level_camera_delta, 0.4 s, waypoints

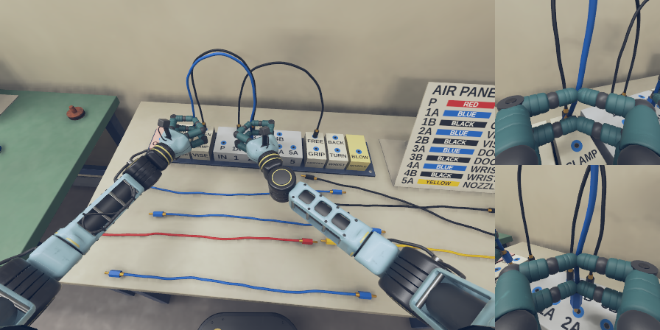R 6 506 503, -35 4 94, 94 -4 35, 0, tips 19 -7 108, 19 6 107, -19 6 108, -19 -8 108. L -145 506 518, 50 4 86, 87 -4 -50, 0, tips 19 6 109, 19 -7 109, -19 -5 107, -19 4 106. Base. Head 0 54. Camera 643, 0 81 58, 100 0 0

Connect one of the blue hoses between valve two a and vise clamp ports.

R497502508499500500500t500513487i500481481m500482481r500519481 L505500507500500501500t500484484i500522476m500519480r500482481 B500500500
